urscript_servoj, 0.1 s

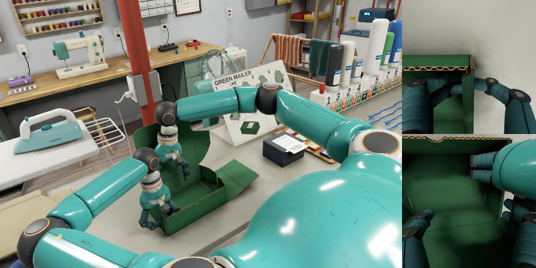R joints 118 36 -79 77 100 -80 -23, 553 32 101, 2 15 -99, 2 99 15, 118, tips 0 -68 145, 12 67 147, -12 67 147. L joints 97 52 -68 101 87 -90 -25, 488 106 17, -6 0 -100, 9 100 -1, 5, tips 0 11 128, 12 -11 130, -12 -10 129. Torso joints 396. Base. Camera -115 323 674, 73 -47 -49, -59 -80 -9
servoj([2.0605, 0.6369, -1.3854, 1.3511, 1.7501, -1.3909, -0.3956]) # right
rq_move(16) # right
set_thumb([0.000, -0.068, 0.145]) # right
set_index([0.012, 0.067, 0.147]) # right
set_middle([-0.012, 0.067, 0.147]) # right
servoj([1.6923, 0.9065, -1.1955, 1.7647, 1.5142, -1.5688, -0.4418]) # left
rq_move(246) # left
set_thumb([0.000, 0.011, 0.128]) # left
set_index([0.012, -0.011, 0.130]) # left
set_middle([-0.012, -0.010, 0.129]) # left
set_torso([0.396])
set_base([0.000, 0.000, 0.0000])

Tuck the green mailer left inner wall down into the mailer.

servoj([2.0472, 0.6344, -1.3895, 1.3530, 1.7392, -1.3799, -0.3952]) # right
rq_move(17) # right
set_index([0.012, 0.067, 0.146]) # right
set_middle([-0.012, 0.067, 0.146]) # right
servoj([1.6914, 0.9057, -1.1962, 1.7630, 1.5151, -1.5683, -0.4447]) # left
rq_move(255) # left
set_thumb([0.000, 0.006, 0.126]) # left
set_index([0.012, -0.005, 0.125]) # left
set_middle([-0.012, -0.006, 0.128]) # left
